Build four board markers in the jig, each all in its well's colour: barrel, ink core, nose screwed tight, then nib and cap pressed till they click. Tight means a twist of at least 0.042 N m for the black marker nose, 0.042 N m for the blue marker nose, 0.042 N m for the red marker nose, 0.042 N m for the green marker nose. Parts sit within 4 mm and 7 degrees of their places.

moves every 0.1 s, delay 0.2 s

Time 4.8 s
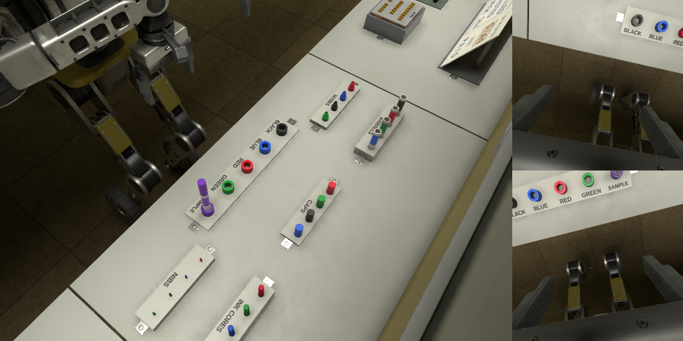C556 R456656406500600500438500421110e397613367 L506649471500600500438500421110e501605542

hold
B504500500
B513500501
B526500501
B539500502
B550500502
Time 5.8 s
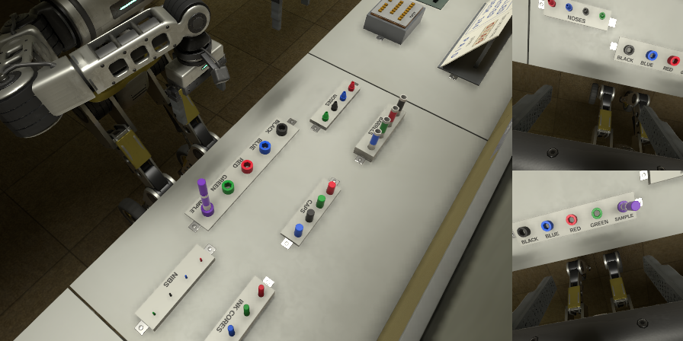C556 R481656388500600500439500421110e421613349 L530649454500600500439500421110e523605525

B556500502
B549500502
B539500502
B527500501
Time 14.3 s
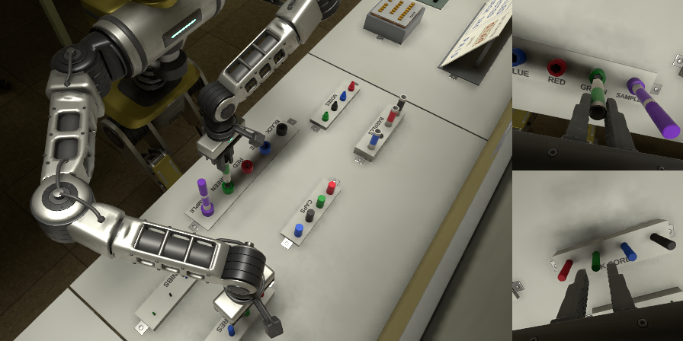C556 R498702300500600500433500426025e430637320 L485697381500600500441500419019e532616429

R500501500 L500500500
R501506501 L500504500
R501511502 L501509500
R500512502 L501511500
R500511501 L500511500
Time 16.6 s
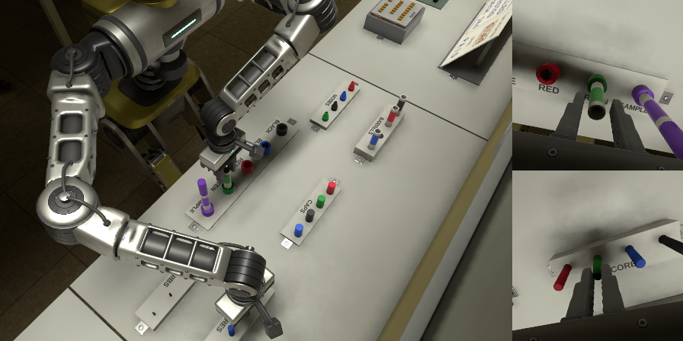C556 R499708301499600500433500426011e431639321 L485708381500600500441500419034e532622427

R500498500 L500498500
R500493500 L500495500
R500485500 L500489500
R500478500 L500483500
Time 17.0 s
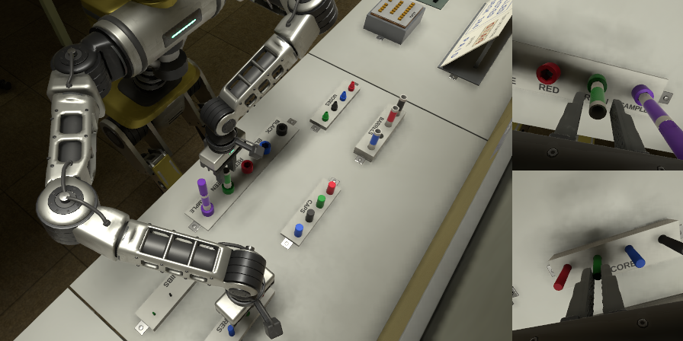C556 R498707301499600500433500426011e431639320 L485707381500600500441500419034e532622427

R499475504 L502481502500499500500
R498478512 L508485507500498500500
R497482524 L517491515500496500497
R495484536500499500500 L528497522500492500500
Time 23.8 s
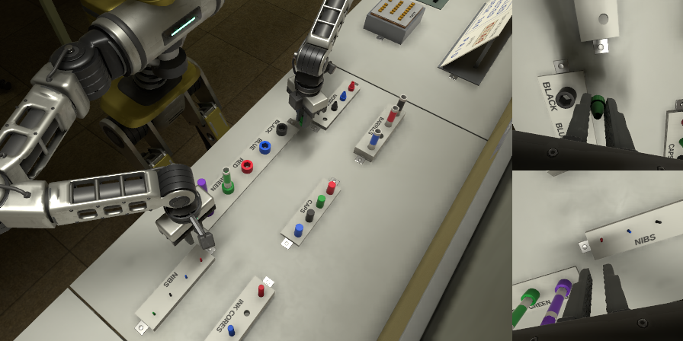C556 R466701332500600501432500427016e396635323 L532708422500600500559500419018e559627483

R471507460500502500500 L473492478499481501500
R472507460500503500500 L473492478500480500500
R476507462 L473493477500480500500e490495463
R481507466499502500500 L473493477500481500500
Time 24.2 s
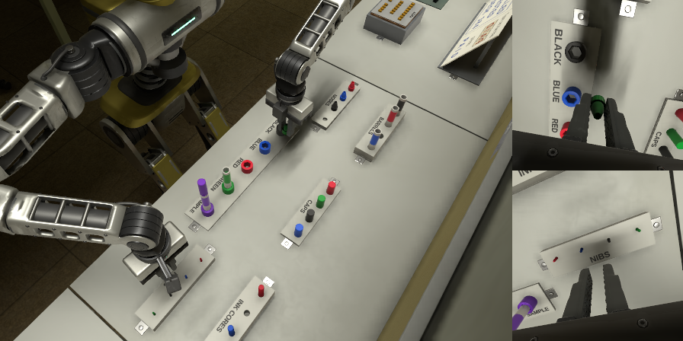C556 R454704314500600501429500429016e384636328 L520704411500600500580500440018e558626469

R488507473499503500500 L473492477500481500500
R494506482 L473493478500481500500
R498504490 L473493478500481500500
R500502496 L472493478499481501500
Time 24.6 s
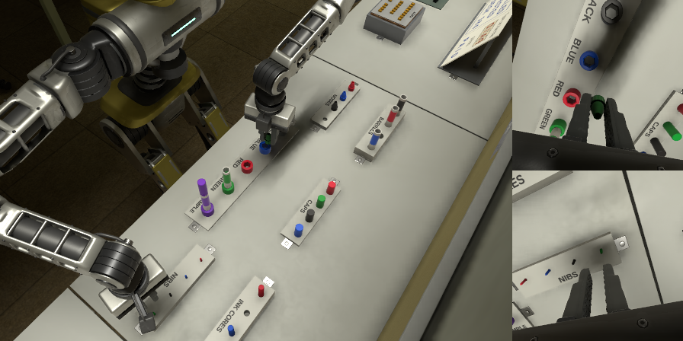C556 R448707302500600500427500432016e383636329 L508701401500600501594500465018e553625453

L472493477499481500500
L473493478500480500500
L474494479500480500500
L477495480500481500500
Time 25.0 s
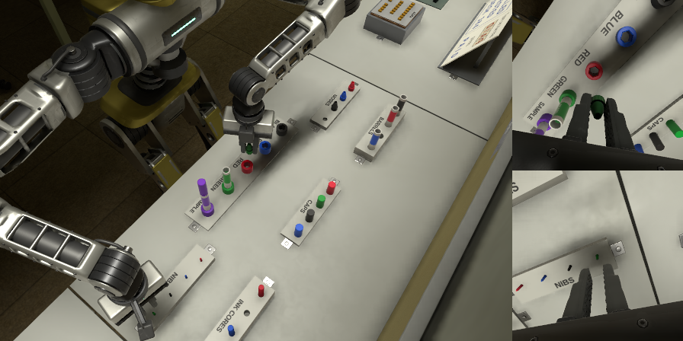C556 R448708301500600500427500432016e383637328 L496698391500600500600500494018e545624440

L480496483500481500500
L484497486499481500500
L488499490499484500500
L492501493500488500500
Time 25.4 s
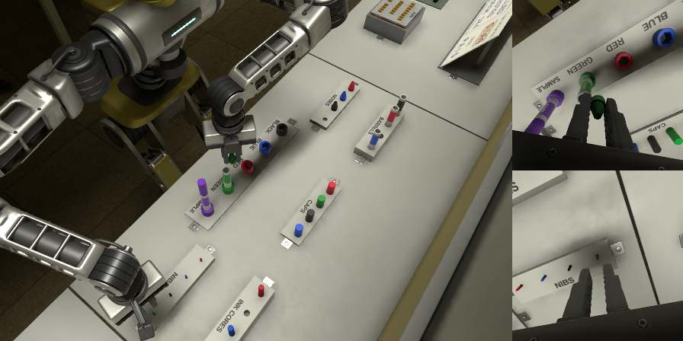C556 R448708301500600500427500432016e383637328 L487696383500600500597500524018e538624432

L495501496500493500500
L498501499500497500500
hold
hold
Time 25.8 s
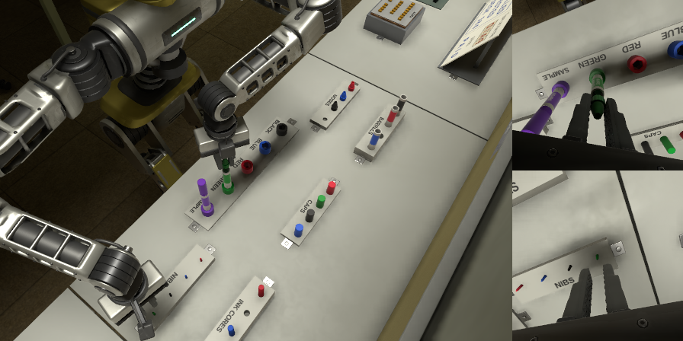C556 R448707301500600500427500432016e383637328 L485697381500600500594500535018e536624429

R500509500 L500504500
R500518500 L500507500
R500522500 L500508500
R500523500e507501495 L500507500
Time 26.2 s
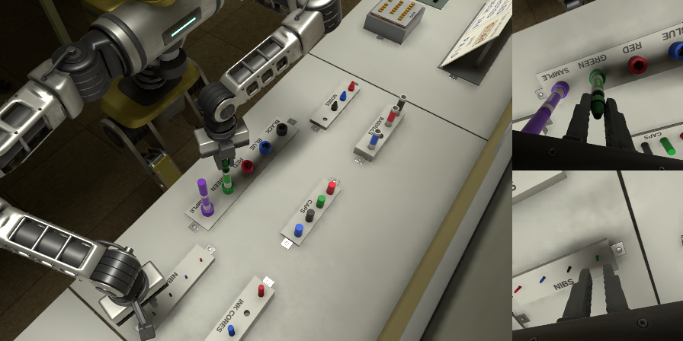C556 R448711301500600500427500432016e384637328 L485698381500600500594500535018e536625429

R500521500e507500496 L500506500
R500517500500500500500 L500505500
R500511500 L500503500
R500505500
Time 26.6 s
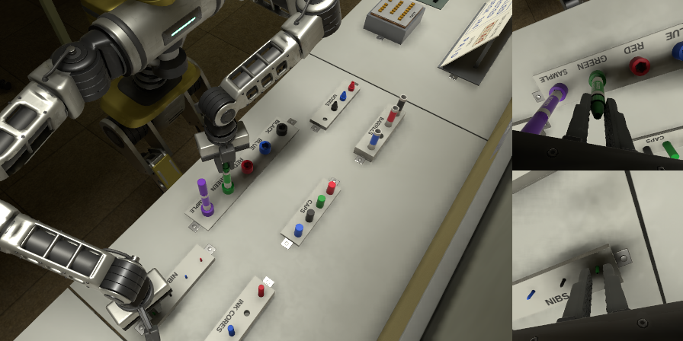C556 R448720301500600500427500432016e387637327 L485701381500600500594500535018e535626429

hold
hold
R500500500500500500484
hold
hold
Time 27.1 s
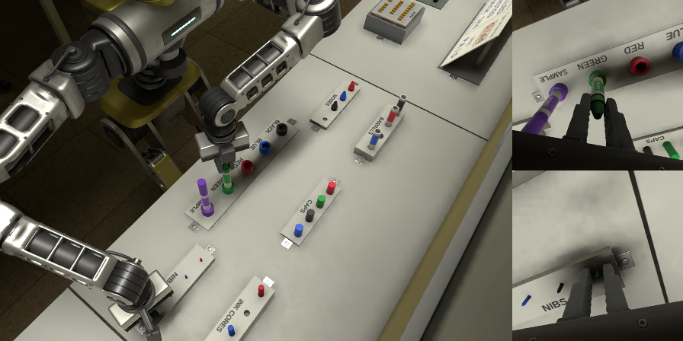C556 R448722301500600500427500432016e387638326 L485701381500600500594500535018e535626429

hold
hold
hold
L500502500500511500500
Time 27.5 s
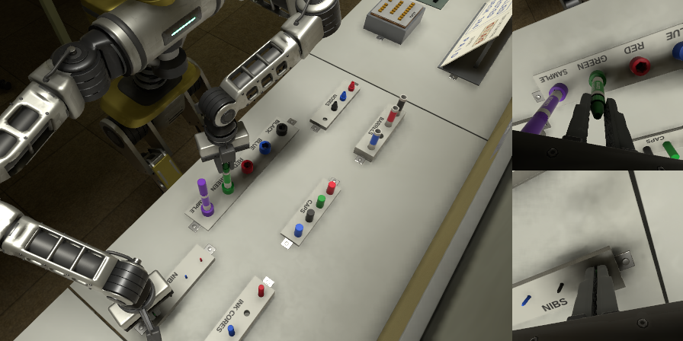C556 R448722301500600500427500432002e387638326 L485701381500600500594500535018e535626429

L500502500500525500500
L500502500500539500500
L500502500500549500500
L500502500500554500500
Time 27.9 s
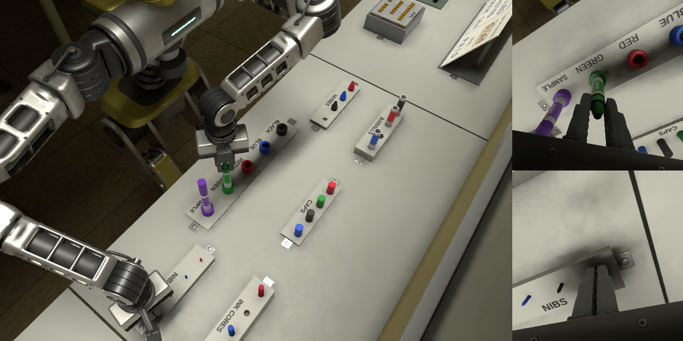C556 R448722301500600500427500432002e387638326 L485701381500600500600500502018e536627429

L500502500500556500500
L500502500500556500500
L500502500500555500500
L500502500500555501500
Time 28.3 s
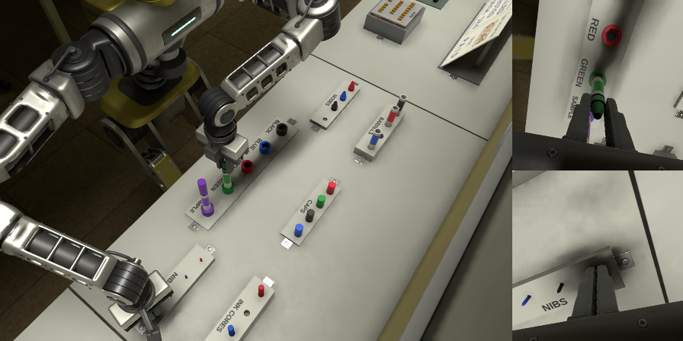C556 R448722301500600500427500432002e387638326 L485701381501600500570500428018e536628429

L500502500500556501500
L500502500500556500500
L500502500500556500500e499501499
L499502500500556500500
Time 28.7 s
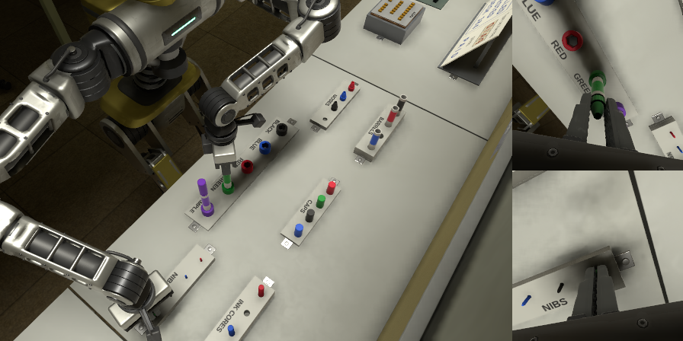C556 R448722301500600500427500432002e387638326 L485701381500600500495500400018e536630429

L500502500500556500500
L500502501500556500500
L500502501500556500500
L500502500500555500500
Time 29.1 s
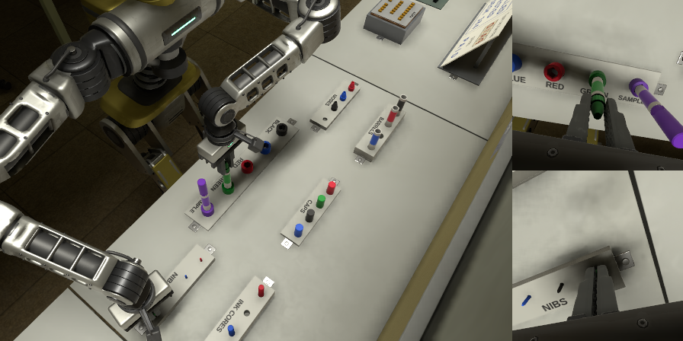C556 R448722301500600500427500432002e387638326 L485701381500600499422500437018e536630429

L500502500501555500500
L500502500501556500500
L499502501500554500500
L500502501500544500500
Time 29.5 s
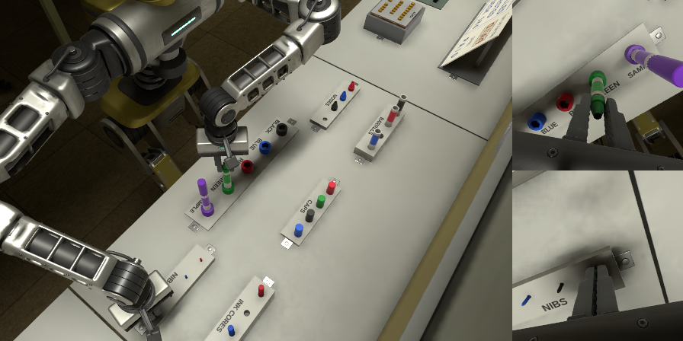C556 R448722301500600500427500432002e387638326 L485701381500600500401500515018e537631429

L500502500500530500510
L500502500500506500508
L500502500500483500500
L500500500500464500500
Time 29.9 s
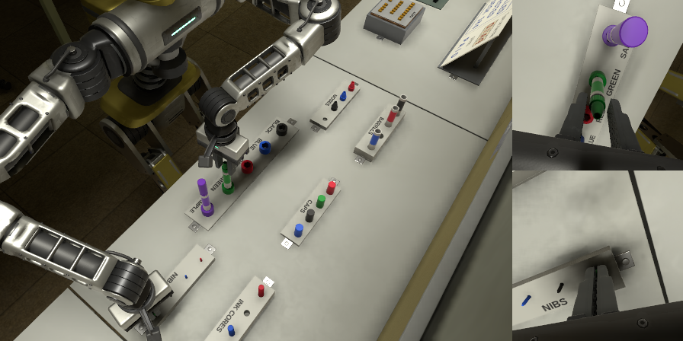C556 R448722301500600500427500432002e387638326 L485701381500600500415500553026e537632429

L500500500500452500500e500496500
L500500500500447500500
L500500500500445500500
L500500500500445500500
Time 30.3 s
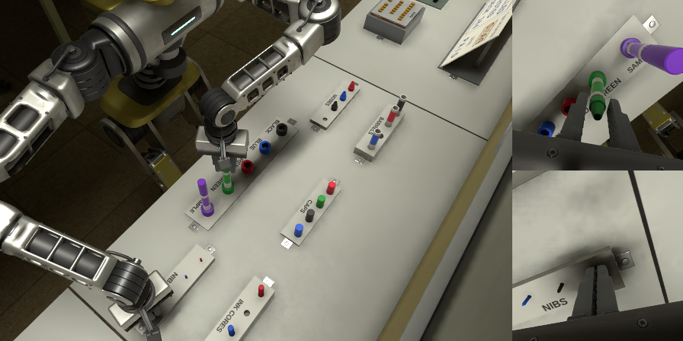C556 R448721301500600500427500432002e387637326 L485701381500600500400500491026e536631429

L500499500500445500500
L500499500500445500500
L500500500500445500500e498496499
L500500500500445501500
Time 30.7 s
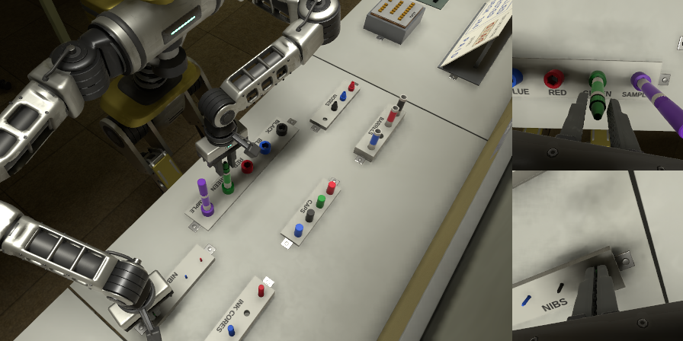C556 R448722301500600500427500432002e387637326 L485701381501600500440500420026e536630429

L500500500500445501500
L500499500500445500500
L500500501500445500500
L500500500500445500500
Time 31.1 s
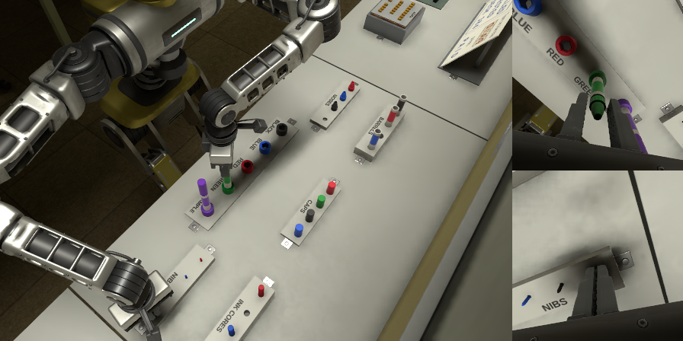C556 R448722301500600500427500432002e387638326 L485701381500600500519500402026e536629429

L500500500500445500500
L500500500500445500500
L500500500500445500500
L500500500500445500500
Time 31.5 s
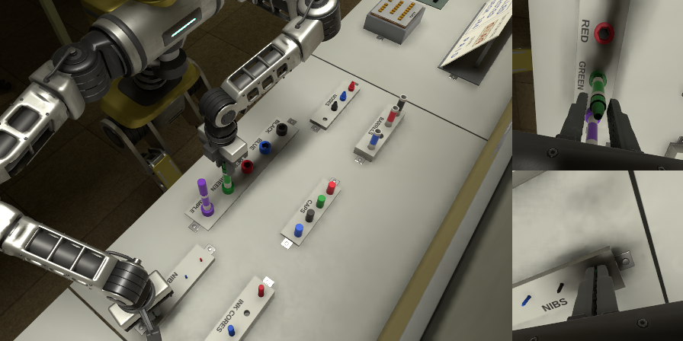C556 R448722301500600500427500432002e387638326 L485701381500600500585500448026e536628429

L500500500500445500500
L500500500500445500500e498493499
L500500500500446500500
L500500500500446500500
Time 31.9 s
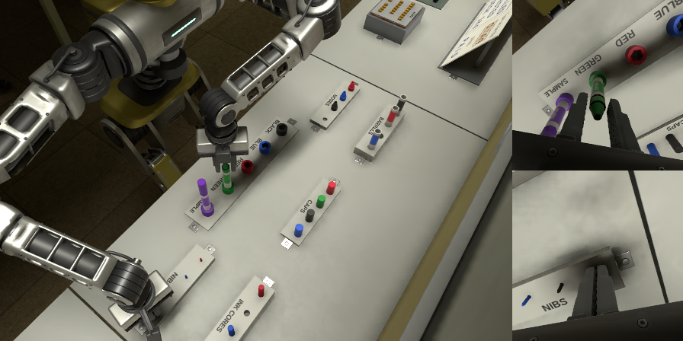C556 R448722301500600500427500432002e387638326 L485701381500600500596500528026e536626429

L500500500500445500500
L500500500500445500500
L500500500500445500500
L500500500500445500500
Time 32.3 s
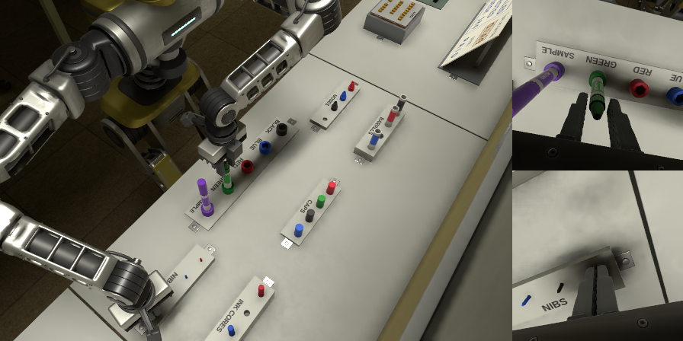C556 R448722301500600500427500432002e387638326 L485701381500600500544500590026e535624429

L499500500500447500500
L499500500500457500500
L500500500500470500500
L501500500500484500500
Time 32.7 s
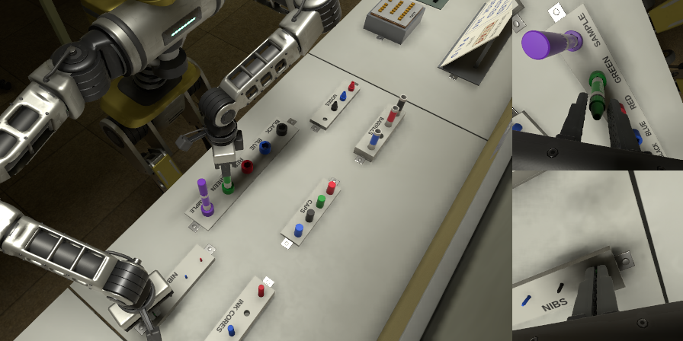C556 R448722301500600500427500432002e387638326 L485701381500600500471501596026e534622428

hold
L500500500
hold
L500500500500503500488
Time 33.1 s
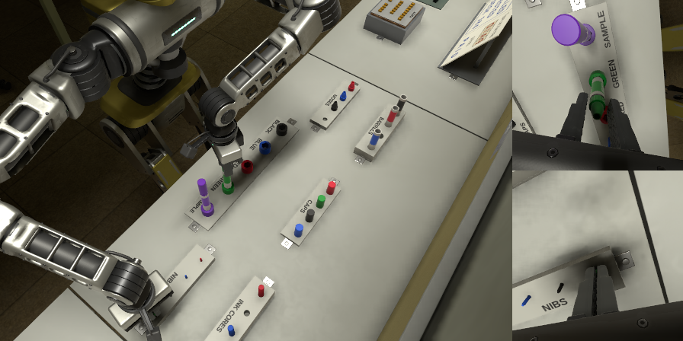C556 R448722301500600500427500432002e387638326 L485701381500600500457501590026e534622428

L500500500500515500500
L500500500500530500500
L500500500500543500500
L500500500500550500500
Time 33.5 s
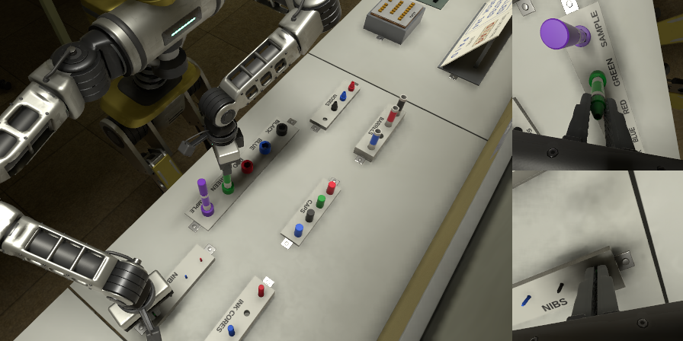C556 R448722301500600500427500432003e387638326 L485701381500600500480500598018e534623428

L500500500500554500500
L500500500500555500500
L500500500500555500500
L500500500500555500500
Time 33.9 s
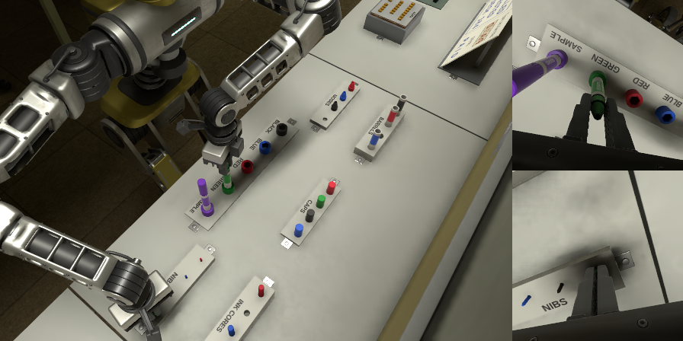C556 R448722301500600500427500432003e387638326 L485701381500600500555500583018e535625429

L500500500500555500500
L500500500500555500500
L500500500500555500500
L500500500500555500500
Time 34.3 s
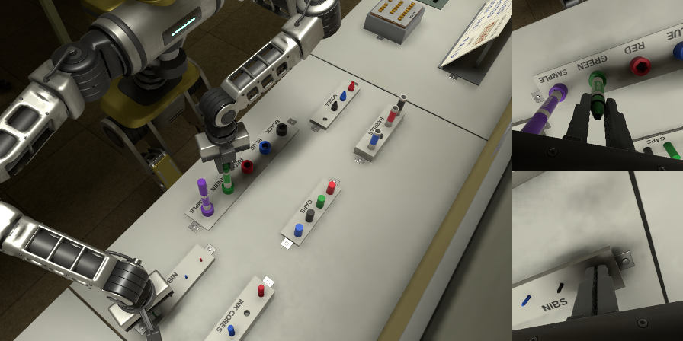C556 R448722301500600500427500432003e387638326 L485701381500600500599500515018e536627429

L500500500500554500500
L500500500500554500500
L500500500500555500500
L500500500500555500500
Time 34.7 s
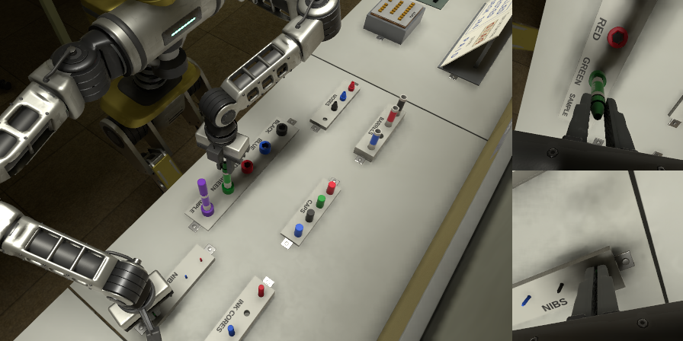C556 R448722301500600500427500432003e387638326 L485701381500600500578500438018e536629429

L500501500500555500500e500499500
L500501500500555500500
L500500500500555499500
L500500500500555500500
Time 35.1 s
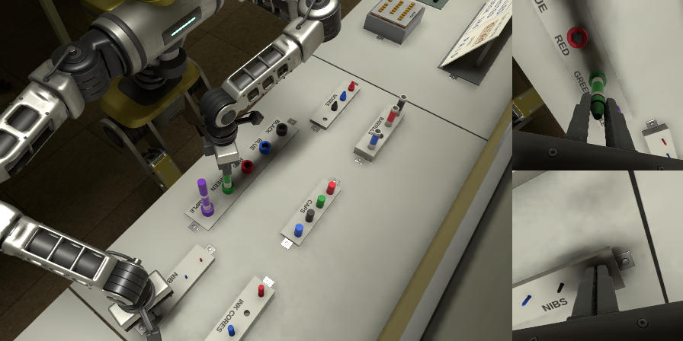C556 R448722301500600500427500432003e387638326 L485701381500600500506500400018e536629429

L500500500500555500500
L500500500500555500500
L500500500500555500500
L500500500500555500500
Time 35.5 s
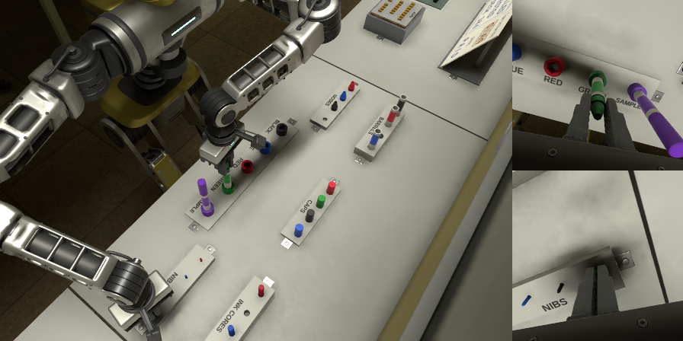C556 R448722301500600500427500432003e387638326 L485701381500600500431500428018e537630429

L500500500500555499500
L499500500500554499500
L500500500500547500500
L500500500500535500510
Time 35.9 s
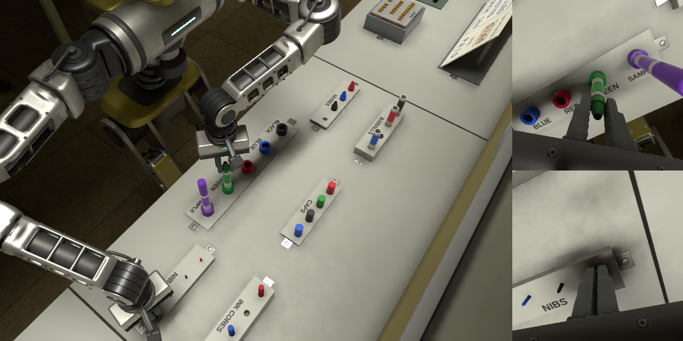C556 R448722301500600500427500432003e387638326 L485701381500600500400500502018e537631429

L500500500500506500508
L500500500500477500500
L500500500500458500500
L500500500500449500500
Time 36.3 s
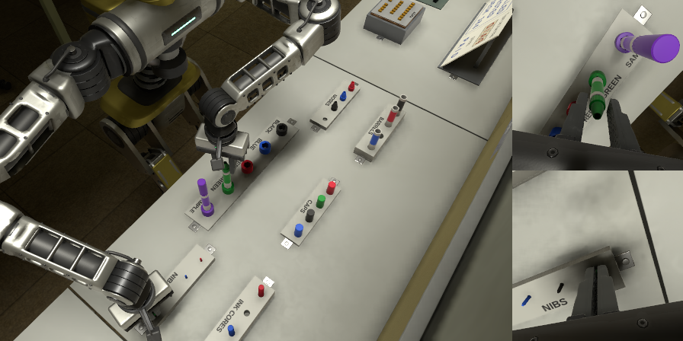C556 R448722301500600500427500432003e387638326 L485701381500600500401500515026e537631429

L500500500500446500500
L500500500500445500500e498494499
L500500500500445500500
L500499500500445500500
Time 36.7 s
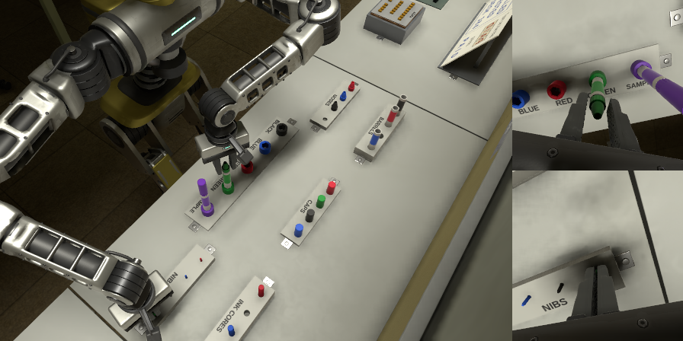C556 R448722301500600500427500432003e387638326 L485701381500600500420500440026e536630429

L500499500500445500500
L500500500500445500500
L500501500500445500500
L500500500500445500500
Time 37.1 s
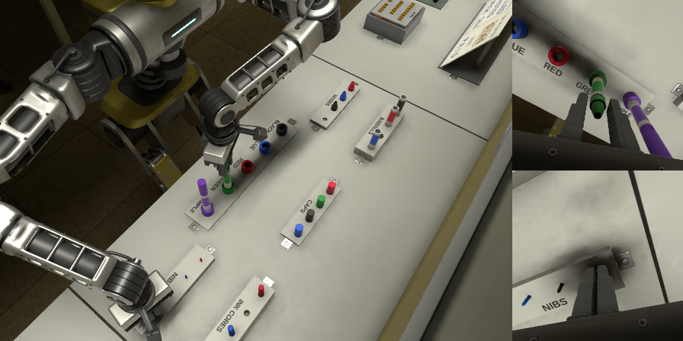C556 R448722301500600500427500432003e387638326 L485701381501600500491500400026e536629429

L500500500500445500500
L500500500499445500500
L500500500499445500500
L500500500500446500500
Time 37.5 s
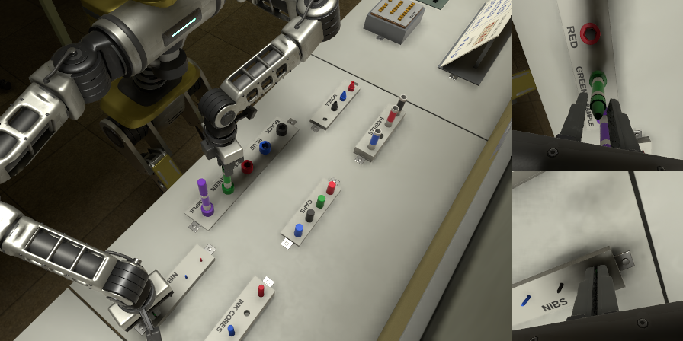C556 R448722301500600500427500432003e387638326 L485701381500600500568500426026e536628429

L500500500500446500500
L500499500500445500500
L500499500500445500500
L500500500500445500500
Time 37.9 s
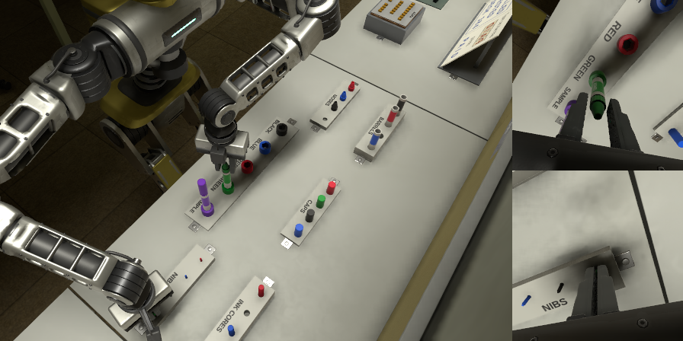C556 R448722301500600500427500432003e387638326 L485701381500600500600500500026e535627429

L500500500500445500500
L500500500500445500500
L500500500500445500500
L500500500500445500500
